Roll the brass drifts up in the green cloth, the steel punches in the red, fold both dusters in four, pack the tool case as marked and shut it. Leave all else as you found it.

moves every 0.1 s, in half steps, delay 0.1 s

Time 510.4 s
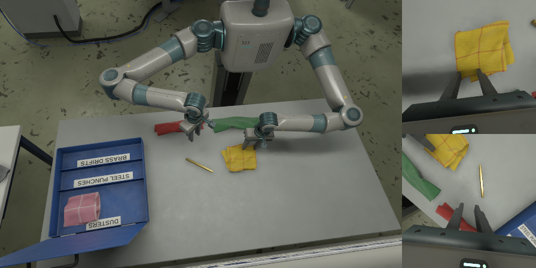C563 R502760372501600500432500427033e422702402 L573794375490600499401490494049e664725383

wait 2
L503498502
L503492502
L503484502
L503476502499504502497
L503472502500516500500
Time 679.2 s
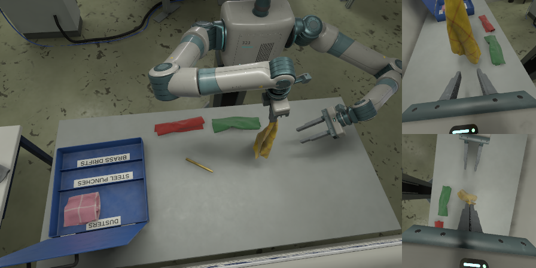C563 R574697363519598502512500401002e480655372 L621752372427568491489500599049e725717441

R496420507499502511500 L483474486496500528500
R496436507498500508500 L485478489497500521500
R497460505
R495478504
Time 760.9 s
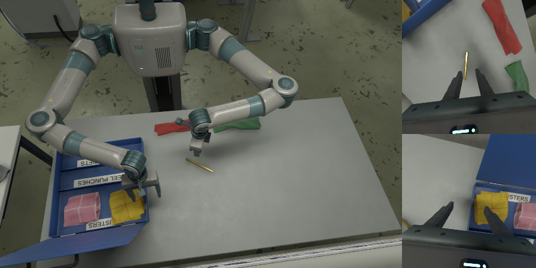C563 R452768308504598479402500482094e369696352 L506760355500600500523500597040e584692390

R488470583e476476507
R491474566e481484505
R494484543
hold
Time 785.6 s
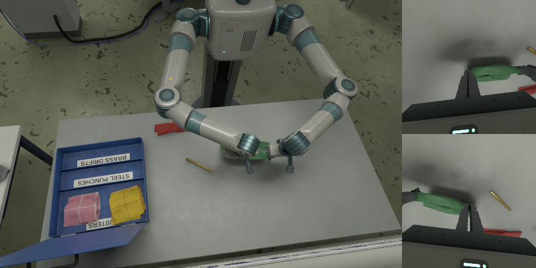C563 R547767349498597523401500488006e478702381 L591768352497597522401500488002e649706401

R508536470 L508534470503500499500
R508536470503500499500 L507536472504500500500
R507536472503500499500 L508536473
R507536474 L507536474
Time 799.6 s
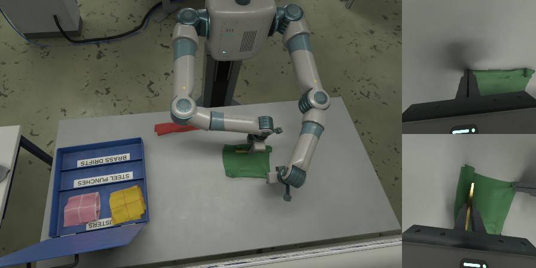C563 R573790369500600500503500400013e490714381 L595793336496596529401500488002e628718396

R497494530
R498496524
hold
R500498509
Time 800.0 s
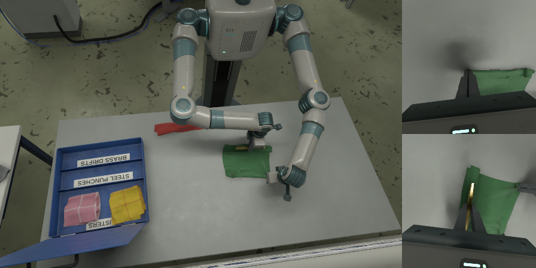C563 R573790373500600500503500400013e489714381 L595793336496596529401500488002e628718396

hold
hold
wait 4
R499500502
R499502502
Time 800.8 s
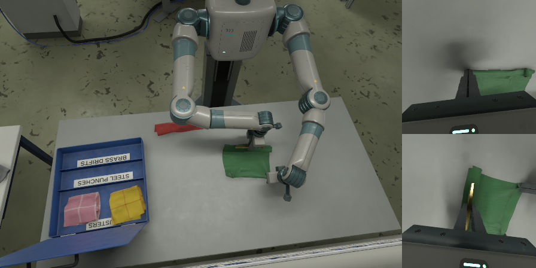C563 R573790374500600500503500400013e489714381 L595793336496596529401500488002e628718396

R499504502
R499506502
R499506502
R501508503
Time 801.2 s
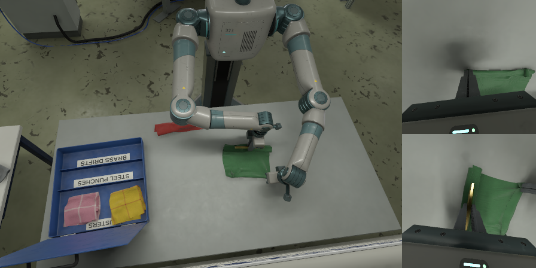C563 R573791374500600500503500400013e489715381 L595793336496596529401500488002e628718396

R501508503
R501506503
R499498502
hold
hold
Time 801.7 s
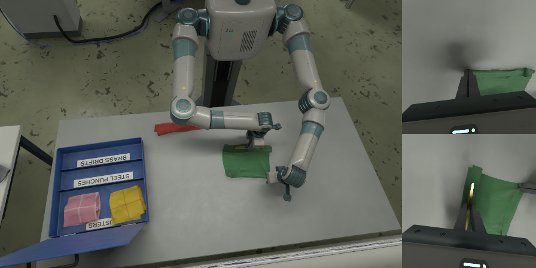C563 R573792374500600500503500400013e489715381 L595793336496596529401500488002e628718396

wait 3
R501498503500500500510
hold
hold
R499498502498500499490
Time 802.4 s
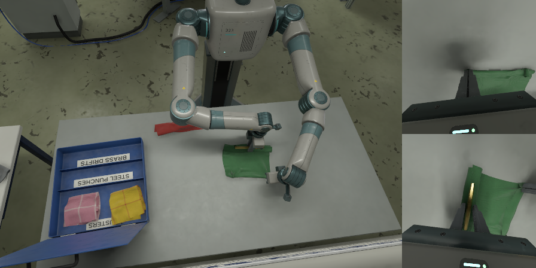C563 R573792374500600500503500400023e489715381 L595793336496596529401500488002e628718396

R499498502498500499490
hold
R499498502500500500505
hold
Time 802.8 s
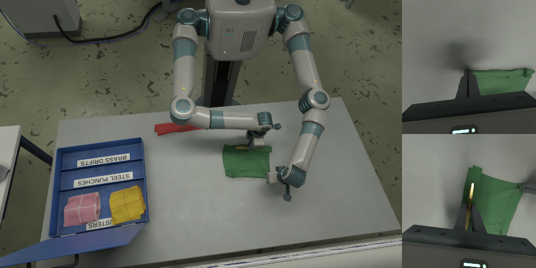C563 R573792374500600499503499400017e489715381 L595793336496596529401500488002e628718396

R499498502500500500505
R501498503
R501496503
R501488503501500498503
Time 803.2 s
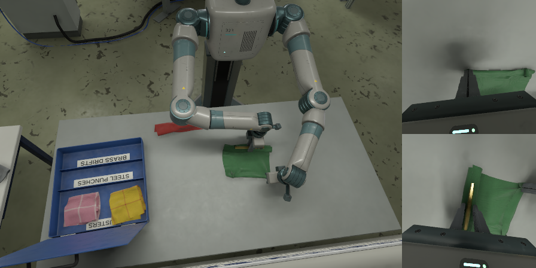C563 R573792374500600500503500400023e489715381 L595793336496596529401500488002e628718396

R501476503501502498505
R498462499
R495450497500504500500
R488450489500512500500
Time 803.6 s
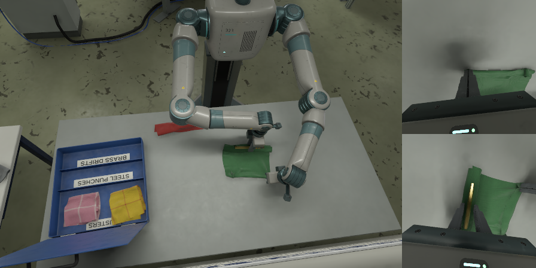C563 R573788374501600500502500400028e488713381 L595793336496596529401500488002e628718396

R481460480502524501500
R475472470503536502500
R472482464504544505500
R470486460504548505500
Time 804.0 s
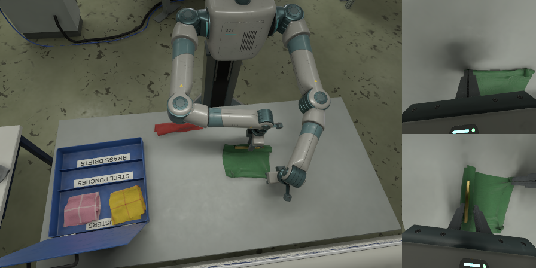C563 R570782370500600501490501401028e486710380 L595793336496596529401500488002e628718396

R468488459505548503500
R469488457505548503500
R467490456505548503500
R467490456504548505500e488490500
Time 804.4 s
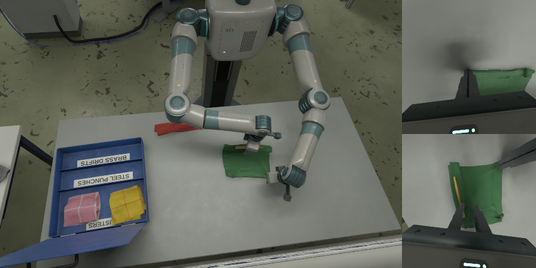C563 R566781364499600504465503406028e484710381 L595793336496596529401500488002e628718396

R466490458504548505500
R469488457503548504500
R469490457503548502500
R469490457503548502500
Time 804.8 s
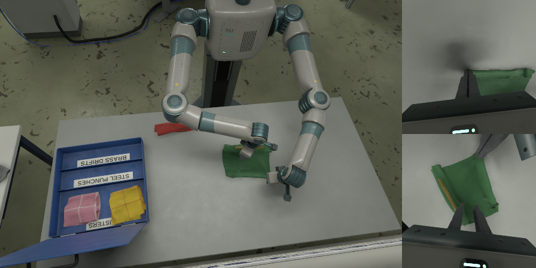C563 R561779357498600507443505418028e481708381 L595793336496596529401500488002e628718396

R469490457505548503500
R471496458504548505500
R474502460504548505500
R479510463503548506500
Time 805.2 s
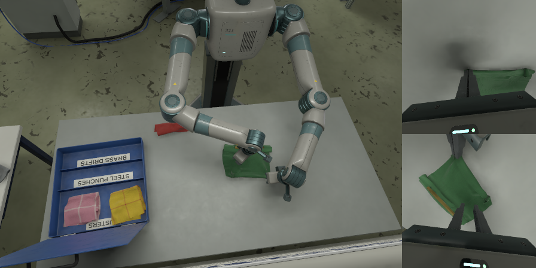C563 R556779350499600510424506435028e480708381 L595793336496596529401500488002e628718396

R483516465505548507500
R485520466505548507500
R485524466505548507497
R486526467505548507500
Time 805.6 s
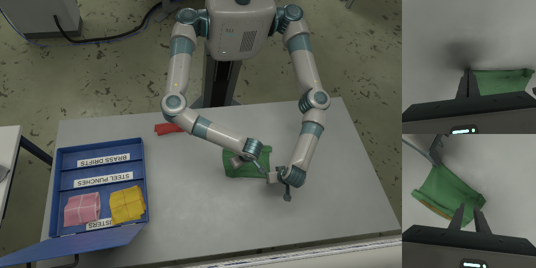C563 R553781345498599513410504457028e482710381 L595793336496596529401500488002e628718396

R486526467505548507500
R489524471503542506500e528510499
R490518476502536505500
R493512484500524504500
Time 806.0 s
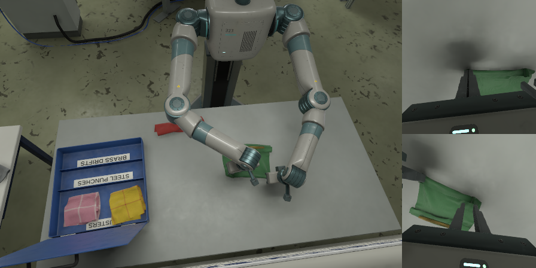C563 R551785339498599517402502480025e485712381 L595793336496596529401500488002e628718396

R496506491501514503500
hold
hold
R501498503
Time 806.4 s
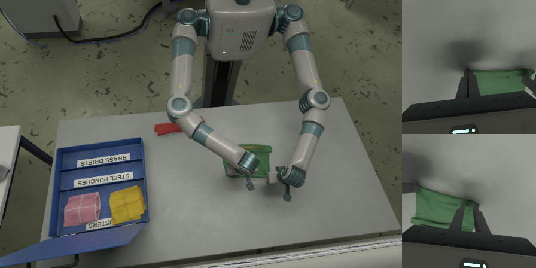C563 R551787338498598517401500488025e487712381 L595793336496596529401500488002e628718396

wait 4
R501496503
hold
hold
hold
R501500503
R499508502
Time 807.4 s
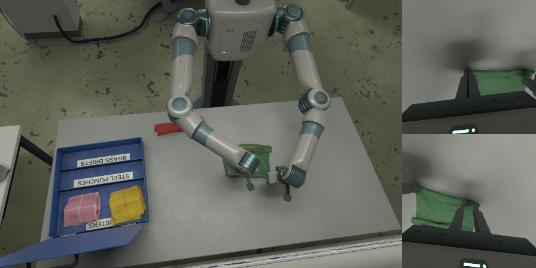C563 R551786338498598517401500488025e487712381 L595793336496596529401500488002e628718396

R499518502500500500497
R497526501
R497530501
R496530500
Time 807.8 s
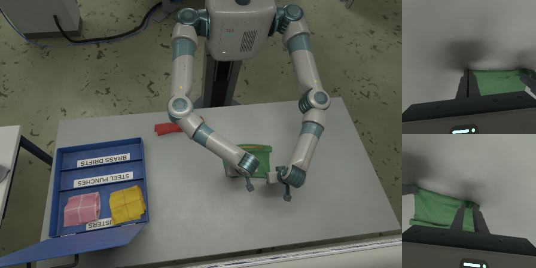C563 R551790338498598517401500488022e487714381 L595793336496596529401500488002e628718396

R496530500
R496522500
hold
R499504502
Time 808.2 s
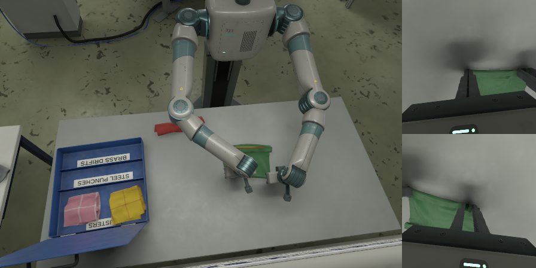C563 R550794337498598517401500488022e487716381 L595793336496596529401500488002e628718396

R501500503498500499490
hold
hold
hold
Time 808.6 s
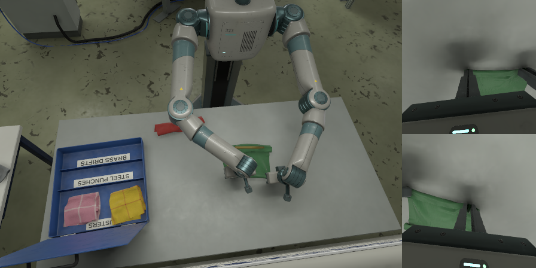C563 R550794337498599517401500488012e487717381 L595793336496596529401500488002e628718396

hold
R499498502500500500494
R499498502500500500494
R499498502500500500495
hold
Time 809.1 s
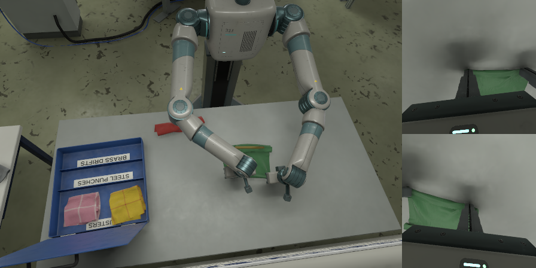C563 R550794337498599517401501488003e487717381 L595793336496596529401500488002e628718396

hold
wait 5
R500492504 L499492506497500498500
R499484506 L500486509494500499500
R500474509 L500478512489500499500
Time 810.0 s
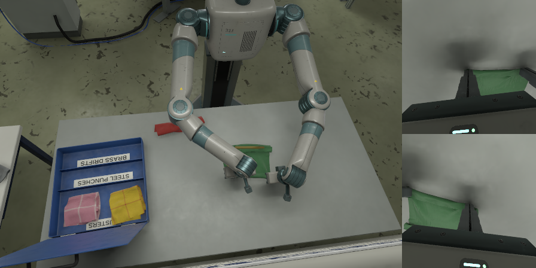C563 R550794337498599517401501488002e487716381 L595793336497596528401500488002e630717397

R499468511 L499472513487500499500
R499464513501500503500 L500466516485500498500
R500462516 L498464520485500498500
R498458520 L498460524487500499500
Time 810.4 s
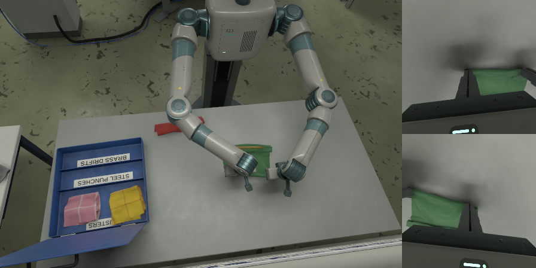C563 R550790338498599517401500488002e485714381 L594789338498598521401500488002e639716399

R499454522500500500500e487476499 L498458529491500500500
R499452527498500499500e483472497 L499454531494500499500
R499452531 L498454533
R498454533498500499500 L498454536497500501500
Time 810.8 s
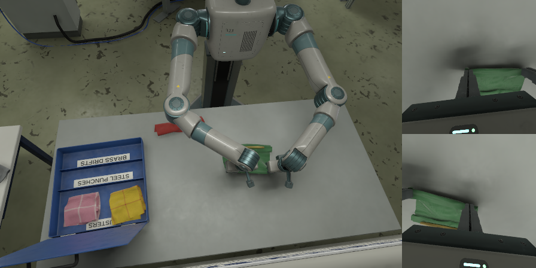C563 R550783341498599516401500488002e482710381 L594783342498599516401500488002e646713401

R499454534497500501500 L498454536497500501500
R498456536496500500500 L500454537497500501500
R497458537 L499456538
R498462540496500500500 L499462543497500498500e530480512
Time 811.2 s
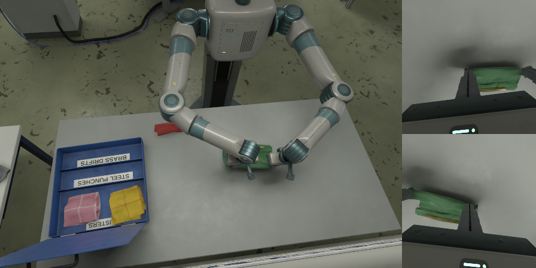C563 R550776346498599514401499488002e478706381 L594776347498599514401500488002e652710402

R497466542496500500500 L497468546494500499500
R498472545494500499500 L498472549494500499500
R497474546494500499500 L498474549494500499500
R498476549494500499500 L497476551494500499500
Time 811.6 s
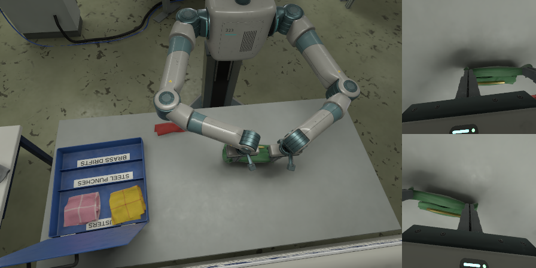C563 R550772352498599511401499488002e474704381 L594772353499599511401500488002e657708405

R496476548494500499500 L497476551494500499500
R498480549494500499500 L496478553493500501500
R498482549492500498500 L498480554493500501500
R497486551492500498500 L498486554493500501500
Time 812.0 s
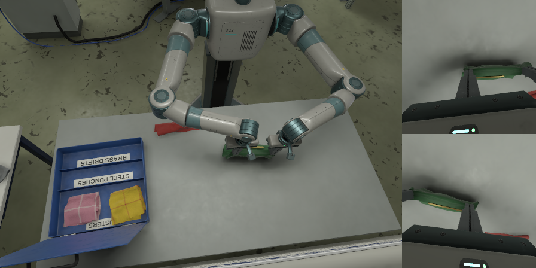C563 R550768359499600508401500488002e470703382 L594768360499600507401500488002e663707407

R497490551491500500500 L498492554492500498500
R496496553491500500500 L497498555492500498500
R496502553491500500500 L497502555492500498500
R496506553492500498500e486502504 L497506555491500500500
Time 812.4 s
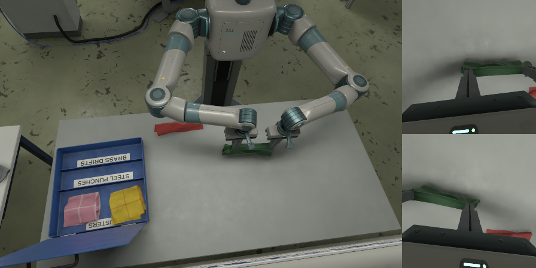C563 R549767367499600503401500488002e466702383 L593767368500600502401500488002e667707410

R498508554492500498500e489502503 L495506554491500500500
R499508552492500498500e492500502 L497508555491500500500e522502514
R497510551491500500500 L498510554491500500500
R496512548 L497512551492500498500
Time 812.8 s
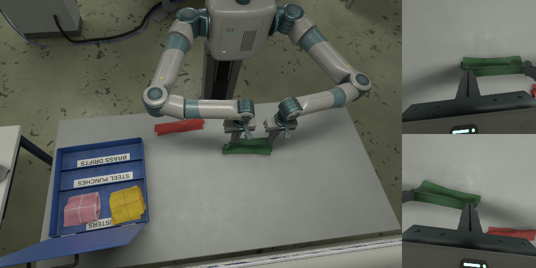C563 R549769374500600498401500488002e464702383 L593769376500600497401500488002e671708412

R495516545494500499500 L497516546494500499500
R497518542494500499500 L497520542494500499500
R497522537492500498500 L498522540494500499500
R498524536492500498500 L497524537494500499500
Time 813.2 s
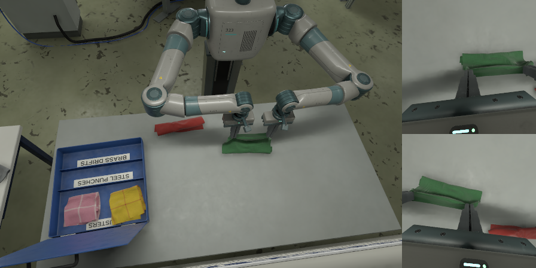C563 R548771381500600494401500488002e463704384 L593771383501600493401500488002e672709414

R499526534493500501500 L497526537493500501500
R498528533493500501500 L498528536493500501500
R498528533493500501500 L498528536493500501500
R499528531494500499500 L498530533494500499500
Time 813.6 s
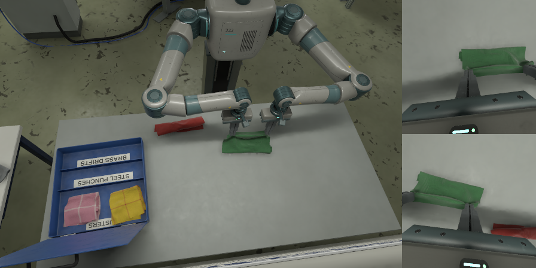C563 R548775386501600490401499488002e464707384 L592775388501599490401500488002e674713415

R498528529494500499500 L499530531494500499500
R499530527494500499500 L499528527494500499500
R498528524 L498528524
R500528521496500500500 L498526520
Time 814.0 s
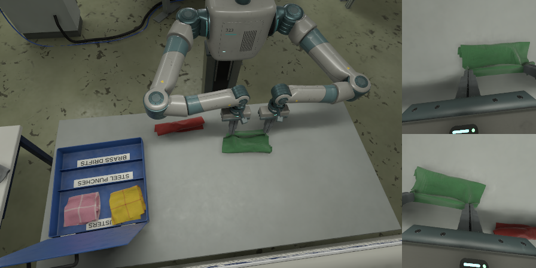C563 R548780390501599487401500488002e464710384 L592780393502599486401500488002e675716416

R499526518 L499526518497500501500
R497528517497500498500 L498526515496500500500
R498528515 L498528515
R498528515497500498500 L498528515
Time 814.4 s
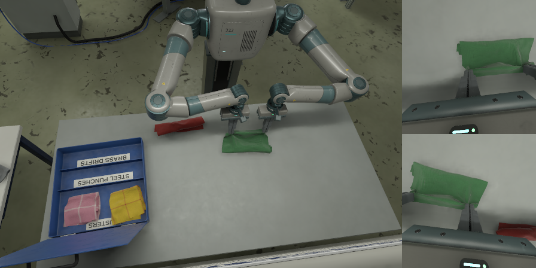C563 R548784392501599485401500488002e465714384 L592784395501599485401500488002e675719417

R499526513 L498528515497500498500
R499524513497500501500 L499522513
R499518511 L499518511
hold
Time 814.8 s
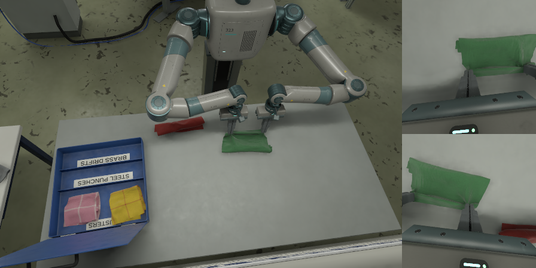C563 R548789394502599484401500488002e465717385 L592789397502599483401500488002e675722418

R500504504 L500506504
hold
hold
hold
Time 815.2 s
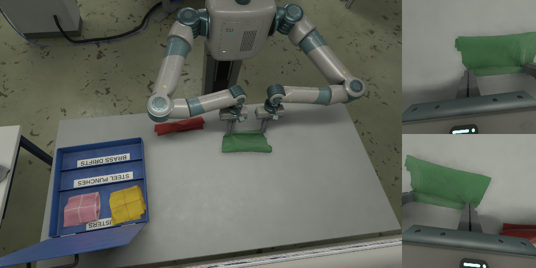C563 R548790394502599483401500488002e466717385 L592790397502599483401500488002e675723418

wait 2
R498502503 L498500503
R499504506 L500504504
R498510508 L499508506
R498512508 L498512508
R500514509 L498514508
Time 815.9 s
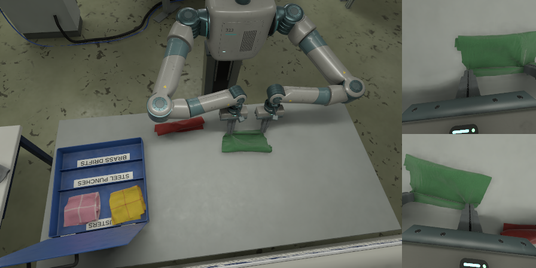C563 R548791395502599483401500488002e466718385 L592791398502599483401500488002e675724418

R500512509498500499514 L497512510500500500515
R498508508 L498508508
hold
L500500504
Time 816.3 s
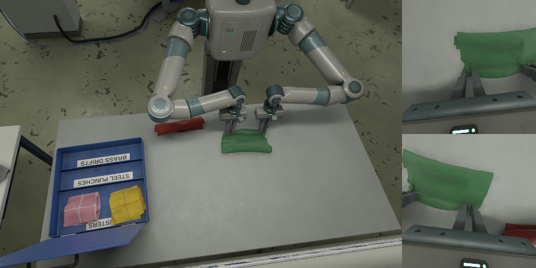C563 R548793396502598483401500488016e466720385 L592793399502599483401500488017e674725418

R498498503500500500506 L500496504500500500506
R500488504502500501500 L499488506
R501476507503500502503e500478496 L499476506502500501503e503480495
R501464507504500500500 L500464509503500502500
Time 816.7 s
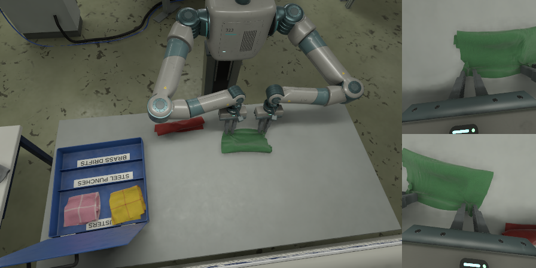C563 R548792396502599483401500488025e466719385 L592792399502599483401500488026e675724418

R502458508506498501504 L502458508504502500500
R505460503506488501500 L509458505504512500500
R512464495508478502504 L516462500503524499500
R518472487507466504500 L525468496502536501500
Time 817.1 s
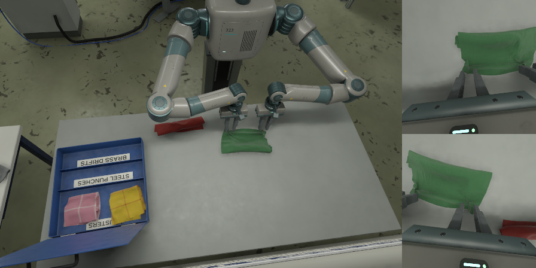C563 R548787397502599486401499486033e466714384 L592786400501599485400500491026e676720418

R523476483507460504503 L530472492499542502500
R525480480507456504500 L534476489499546502500
R524482477507456504504 L536478488497548501503
R524484477507456504500 L535478487497550501500
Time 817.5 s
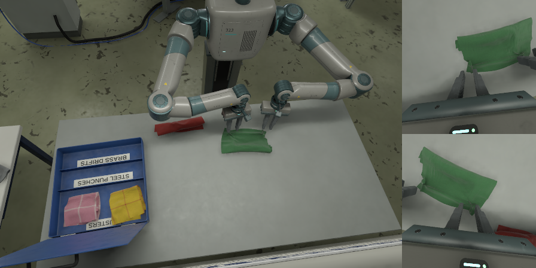C563 R552783394502600490406498466040e468711383 L597783399498599485401499513026e683715423

R524484477507456504504 L535478487497550501500
R525482475507456504500 L535478487497550501500
R525482475507456504503 L536478488498550499500
R524484477507456504500 L536478488498550499500
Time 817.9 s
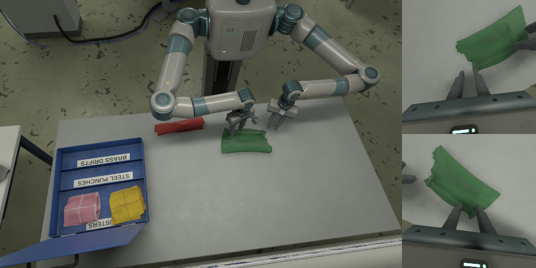C563 R556781390501600495416498445047e472708382 L602779396493599485408499538029e689712429

R524484477506456501504 L536478488498550499500
R526486478506454501500e526482494 L533480486497550501500
R527490476505454503503 L529482484496550503500e532482536
R527496476503454502500 L521484482494548506500e529486534
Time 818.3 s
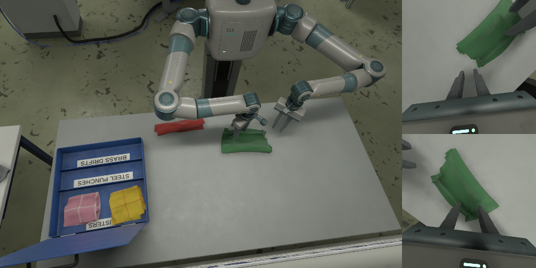C563 R560779386501600499432499427054e475705381 L608777394490599487421500561029e695709435

R528500479502454501503 L514486483492548510500e530492537
R526504478500454500500 L511490481492546514500e529498539
R526506478500454500503 L506490481491546516500
R526508478500454500500 L505490478491546516500
